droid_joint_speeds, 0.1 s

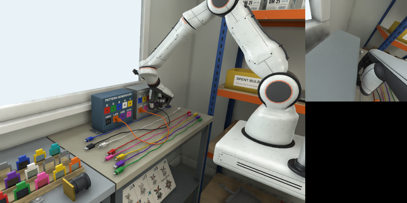R joints -5 33 105 -67 65 126, 627 -101 42, 19 -4 -98, -21 -98 0, 0, tips 20 58 154, 26 77 157, 10 63 90, -15 61 81, -31 59 73. Torso joints 486. Base. Camera 6 783 427, 56 -77 -30, -79 -60 6

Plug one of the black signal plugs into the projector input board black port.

[-0.01, -0.02, 0.06, -0.01, -0.02, 0.04, 1.00, 0.000, 0.000, 0.000, 0.000, 0.000, 0.000, 0.000, 0.000, 0.000, 0.000, 0.000, 0.000, 0.000, 0.000, 0.000, 0.000, 0.000, 0.000, 0.00]
